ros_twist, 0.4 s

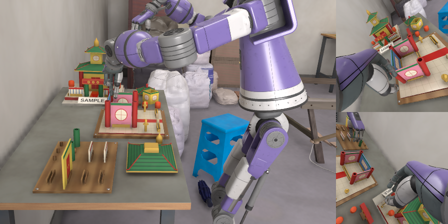R 476 -324 1109, 1 0 -100, 77 64 1, 20, tips 15 30 125, 24 65 125, 6 64 125, -10 40 66. L 506 77 958, 3 -3 -100, -40 91 -4, 18, tips 15 -30 124, 24 -63 125, 6 -63 126, -10 -40 66. Base. Camera 205 1343 1346, 7 -94 -33, -99 -9 5

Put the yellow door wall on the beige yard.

right_twist: {linear: {x: 0.000, y: 0.000, z: 0.000}, angular: {x: 0.00, y: 0.00, z: 0.00}}
right_gripper: {position: 0.020}
right_thumb: {thumb_x: 0.000, thumb_y: 0.000, thumb_z: 0.000}
right_index: {index_x: 0.000, index_y: 0.000, index_z: 0.000}
right_middle: {middle_x: 0.000, middle_y: 0.000, middle_z: 0.000}
right_ring: {ring_x: 0.000, ring_y: 0.000, ring_z: 0.000}
left_twist: {linear: {x: 0.032, y: 0.196, z: -0.023}, angular: {x: 0.00, y: 0.01, z: 0.72}}
left_gripper: {position: 0.018}
left_thumb: {thumb_x: 0.000, thumb_y: 0.000, thumb_z: 0.000}
left_index: {index_x: 0.000, index_y: 0.000, index_z: 0.000}
left_middle: {middle_x: 0.000, middle_y: 0.000, middle_z: 0.000}
left_ring: {ring_x: 0.000, ring_y: 0.000, ring_z: 0.000}
cmd_vel: {linear: {x: 0.000, y: 0.000}, angular: {z: 0.000}}
